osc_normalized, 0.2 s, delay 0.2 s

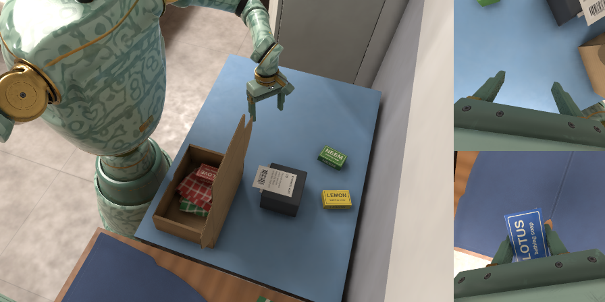R 399 -519 136, 21 18 -96, 66 -75 0, 51. L 409 255 132, 15 -9 -99, -50 -87 0, 87. Base. Camera 728 -474 1063, -30 48 -83, 84 54 0

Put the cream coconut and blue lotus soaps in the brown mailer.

[0.012, 0.209, 0.001, 0.002, -0.011, -0.075, 0.17, 0.110, 0.024, -0.021, -0.005, -0.016, 0.075, -0.47, 0.000, 0.000, 0.000]
